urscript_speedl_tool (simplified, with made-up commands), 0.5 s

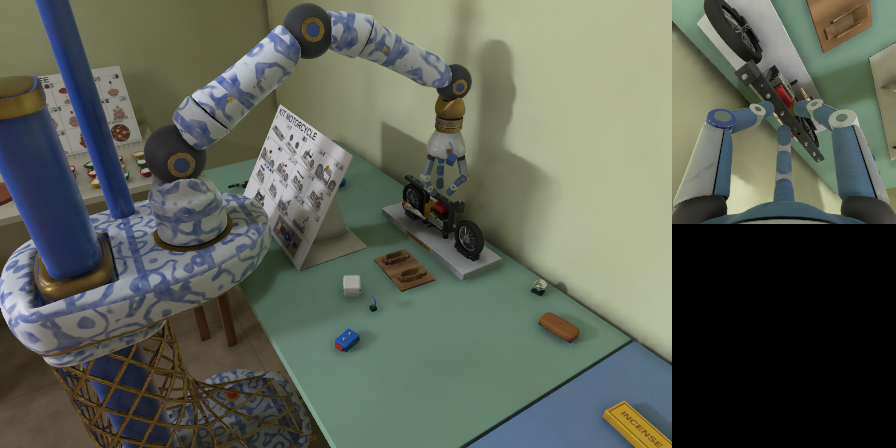R 240 521 957, 0 100 0, -82 0 57, 28, tips 0 -22 147, 19 11 147, -19 11 147. Base. Camera 674, -2 54 84, 100 3 0

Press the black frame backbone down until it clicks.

speedl(in_tool([-0.005, 0.012, 0.043, 0.01, 0.00, -0.09]), a=5)
rq_move(205)
set_thumb([0.000, 0.000, 0.000])
set_index([0.000, 0.000, 0.000])
set_middle([0.000, 0.000, 0.000])
set_base([0.000, 0.000, 0.000])
